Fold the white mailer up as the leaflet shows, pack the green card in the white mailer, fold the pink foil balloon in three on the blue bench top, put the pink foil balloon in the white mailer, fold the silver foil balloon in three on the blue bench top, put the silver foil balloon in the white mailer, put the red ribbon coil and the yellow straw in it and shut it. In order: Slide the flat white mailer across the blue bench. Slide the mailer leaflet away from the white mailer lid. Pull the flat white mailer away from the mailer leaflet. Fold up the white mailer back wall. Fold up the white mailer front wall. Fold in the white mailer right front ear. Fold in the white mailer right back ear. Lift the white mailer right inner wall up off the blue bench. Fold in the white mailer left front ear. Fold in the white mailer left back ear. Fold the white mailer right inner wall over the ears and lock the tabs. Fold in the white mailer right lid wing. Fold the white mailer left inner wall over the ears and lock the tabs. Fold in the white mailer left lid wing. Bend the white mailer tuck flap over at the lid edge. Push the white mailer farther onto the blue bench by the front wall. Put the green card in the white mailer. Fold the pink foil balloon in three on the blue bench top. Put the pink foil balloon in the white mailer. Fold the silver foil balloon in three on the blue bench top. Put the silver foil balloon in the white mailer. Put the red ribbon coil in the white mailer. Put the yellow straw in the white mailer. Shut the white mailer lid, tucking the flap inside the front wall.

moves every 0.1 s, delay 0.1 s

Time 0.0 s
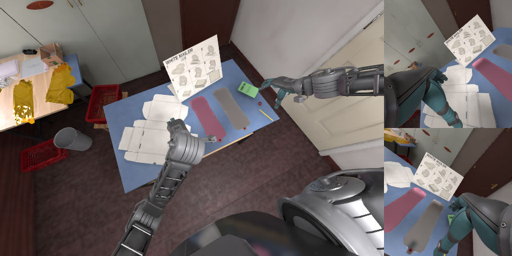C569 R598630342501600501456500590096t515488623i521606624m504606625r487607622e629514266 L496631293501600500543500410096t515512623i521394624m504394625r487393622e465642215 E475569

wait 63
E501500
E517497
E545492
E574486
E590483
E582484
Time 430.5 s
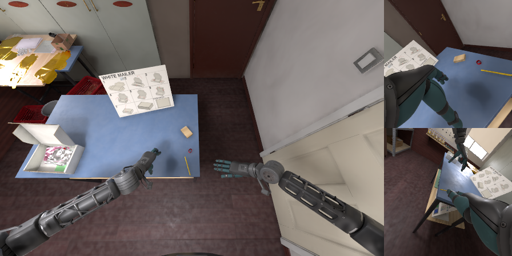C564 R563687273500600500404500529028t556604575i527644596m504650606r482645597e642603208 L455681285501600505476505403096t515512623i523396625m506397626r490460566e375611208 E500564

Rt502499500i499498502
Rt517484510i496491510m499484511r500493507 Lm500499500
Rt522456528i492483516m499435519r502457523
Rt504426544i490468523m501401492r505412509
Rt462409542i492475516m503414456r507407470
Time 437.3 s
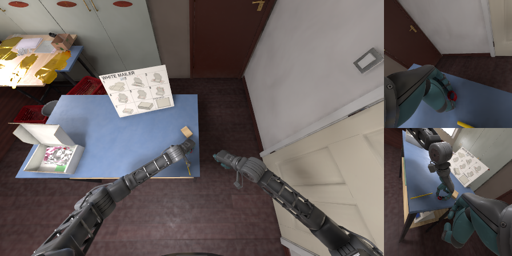C564 R545680285500600500428500569004t517533606i518561607m506544574r490541566e627625207 L503707310500600500444500417021t515474625i524435626m506440625r490460566e419638237 E500564

Lt500496500i500502500m501500500
Lt500492499i500505499m500500499r500499499
Lt501489498m500501498r500500497
Li499505499
Lt501492499r500500497
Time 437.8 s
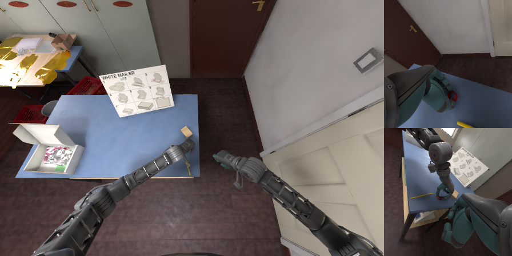C564 R545680285500600500428500569004t517533606i518561607m506544574r490541566e627625207 L503708310500600500444500417019t515473625i524436626m506442625r490460564e419638237 E500564

L500501500t501492499m500502500r500500497
hold
Lt501492498r500500497
Li499506498r500499498
hold
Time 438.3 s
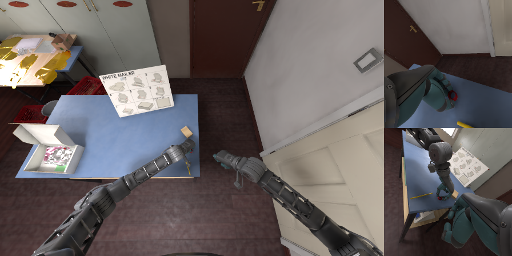C564 R545680285500600500428500569004t517533606i518561607m506544574r490541566e627625207 L504707310500600500444500417018t515472625i524436626m506443625r490460560e419638237 E500564

hold
Li499507498r500499499
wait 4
L500490500
L500478500
L499472500
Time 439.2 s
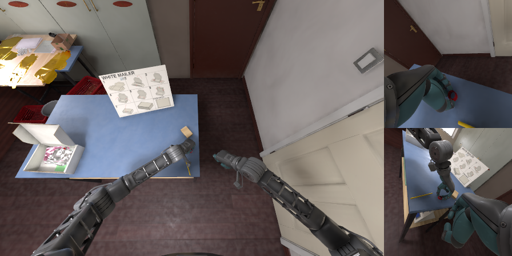C564 R545680285500600500428500569004t517533606i518561607m506544574r490541566e627625207 L504705310500600500444500417017t514472625i524436626m506443625r490458558e418638237 E500564

L495474498
L482478491500497500500
R498501500500499500500 L469482484501493500500
R488503499500493500500 L459485478501491500500
R478506499500486500500 L455486476501491500500
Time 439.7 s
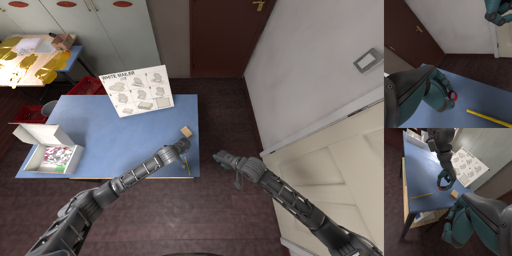C564 R544680285500600500427500568004t517533606i518561607m506544574r490541566e627625207 L494693306500600501450501413017t514472625i524436626m506443625r490458558e409635234 E500564

R473507500500482500500 L453486477501491500500e460483471
R473508501500481500500 L454487476501491499500e460478471
R473508500500482500500 L455487476501491499500t502492498r500499499e462475471
R474508500500482500500 L454487476501491500500e464471471
R474508500500482501500 L454487476501491500500e465465473
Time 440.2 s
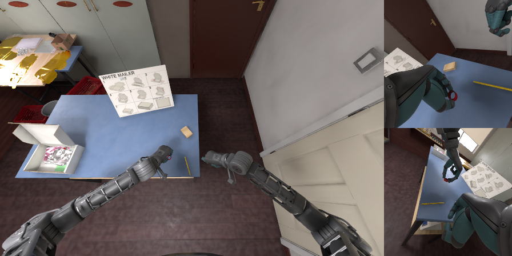C564 R530684285501600500409500541004t517533606i518561607m506544574r490541566e621629218 L470685293501600503465504406017t515472625i524436626m506443625r490458557e388626217 E500564

R473507500500482501500 L457487478502491500500
R473508500500482500500 L474492486501494500500
R474508500500482500500 L491498495
R475507501500482500500
R475507500500482500500
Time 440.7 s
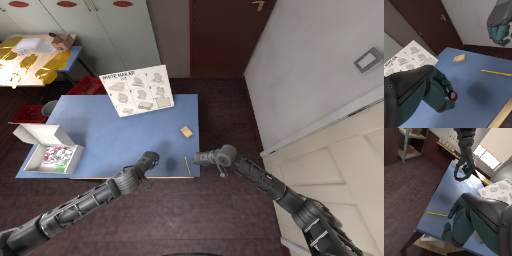C564 R516688285500600500400500509004t517533606i518561607m506544574r490541566e611634229 L455681285501600505476505403017t515472624i524436626m506443625r490457557e376612207 E500564

R473508499500482500500
R474508500500482500500
R474508501500482500500
R476507500500484500500
R484504499500490500500
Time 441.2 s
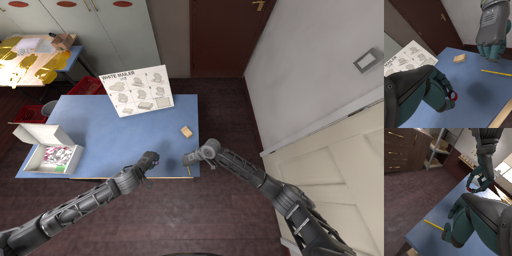C564 R502693285500600500403500475004t517533606i518561607m506544574r490541566e598636241 L455681285501600505475505403017t515472624i524436626m506443625r490457557e376612207 E500564

hold
hold
hold
R499517502500500500500
R499534504500499500500
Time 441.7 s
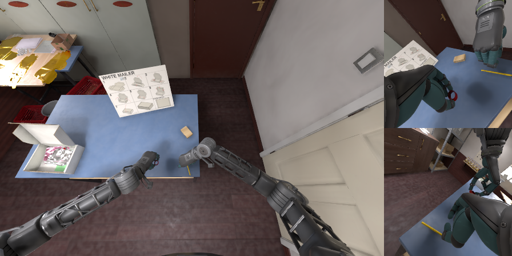C564 R500694285500600500405500470004t517533606i518561607m506544574r490541566e593636244 L455681285501600505475505403017t515472624i524436626m506443625r490457557e376612207 E500564

R499537502
R499529502
R500524501
R500520500
R500512499
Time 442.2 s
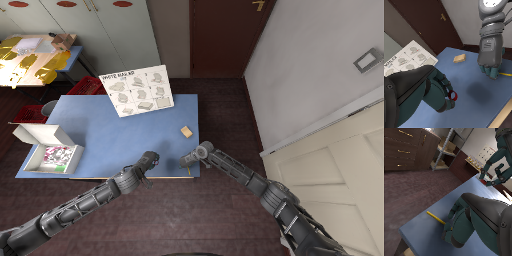C564 R500710286500600500405500469004t517533606i518561607m506544574r490541566e588638243 L455681285501600505475505403017t515472624i524436626m506443625r490457557e376612207 E500564

hold
hold
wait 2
R500501500
hold
R500501500 Lm500501500
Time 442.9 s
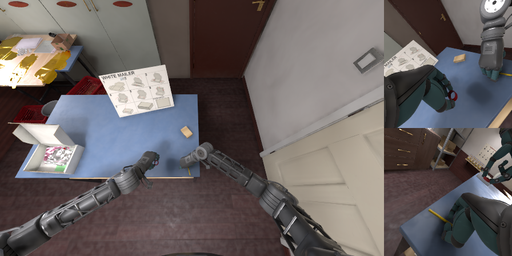C564 R500713286500600500405500469004t517533606i518561607m506544574r490541566e587639242 L455681285501600505475505403017t515472624i524436626m506443625r490457557e376612207 E500564

R500501500t500505500i500496500
hold
Ri500496500
Ri500496500
Ri500496500
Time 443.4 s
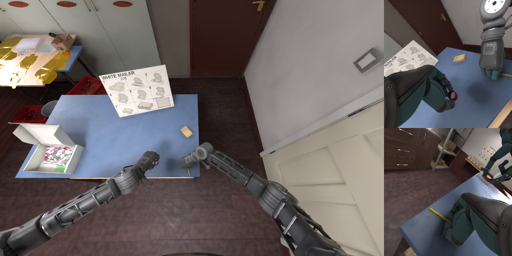C564 R499713286500600500405500469000t517538606i518557607m506544574r490541566e586639242 L455681285501600505475505403017t515472624i524436626m506443625r490457557e376612207 E500564

Rt500501500i501496500
Rt500498500i500499500
Rt500500499i500498499m500500499r500500498
R501502500t500502498i500498498m500500497r500500497
Rt501504498i501496498
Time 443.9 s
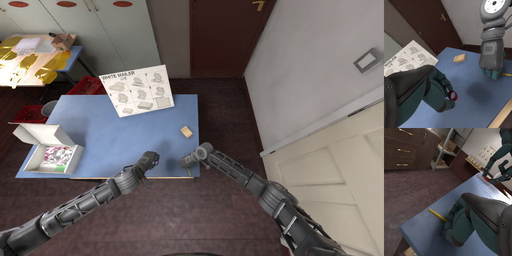C564 R500713286500600500405500469000t517537606i519554607m506543574r490541566e587639242 L455681285501600505475505403017t515472624i524436626m506443625r490457557e376612207 E500564

R500501500m500500497r500500497
Rm500500497r500500497
Rt500503499m500500497
Rm500500497r500500497
Rm500500497
hold
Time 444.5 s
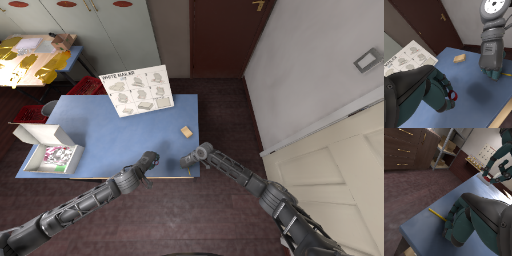C564 R500713286500600500405500469000t518538606i519554607m506544569r490541561e586639242 L455681285501600505475505403017t515472624i524436626m506443625r490457557e376612207 E500564

Rm500500497r500501498
hold
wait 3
R500502500
hold
hold
